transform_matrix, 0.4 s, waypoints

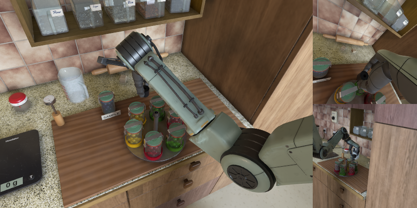R 659 81 164, 1 0 -100, 67 -74 0, 15, tips 20 32 148, 21 79 150, 8 54 76, -13 52 68. Base. Camera 185 336 654, 58 -38 -73, -51 -86 4
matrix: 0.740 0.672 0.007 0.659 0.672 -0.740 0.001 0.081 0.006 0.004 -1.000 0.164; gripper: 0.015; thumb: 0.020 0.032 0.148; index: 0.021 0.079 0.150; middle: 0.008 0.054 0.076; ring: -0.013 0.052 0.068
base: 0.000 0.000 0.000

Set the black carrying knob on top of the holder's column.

matrix: 0.543 0.840 0.001 0.577 0.840 -0.543 -0.005 0.088 -0.004 0.004 -1.000 0.187; gripper: 0.000; thumb: 0.022 0.056 0.141; index: 0.024 0.055 0.142; middle: 0.008 0.053 0.076
